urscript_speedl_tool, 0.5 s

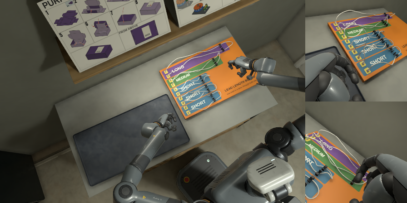R 402 1293 562, -10 99 -9, -57 2 82, 17, tips 18 23 108, 26 70 109, 6 44 75, -13 40 67. L 57 1343 267, 70 69 -19, 13 -38 -92, 10, tips 17 -28 108, 26 -65 109, 6 -44 75, -13 -40 66. Base. Camera 1508, -5 96 29, 100 5 0

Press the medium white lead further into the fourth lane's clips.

speedl(in_tool([-0.013, -0.035, -0.039, 0.01, 0.07, -0.18]), a=5) # right
rq_move(209) # right
set_thumb([0.000, 0.000, 0.000]) # right
set_index([0.000, 0.000, 0.000]) # right
set_middle([0.000, 0.000, 0.000]) # right
set_ring([0.000, 0.000, 0.000]) # right
speedl(in_tool([0.000, 0.000, 0.000, 0.00, 0.00, 0.00]), a=5) # left
rq_move(229) # left
set_thumb([0.000, 0.000, 0.000]) # left
set_index([0.000, 0.000, 0.000]) # left
set_middle([0.000, 0.000, 0.000]) # left
set_ring([0.000, 0.000, 0.000]) # left
set_base([0.000, 0.000, 0.000])
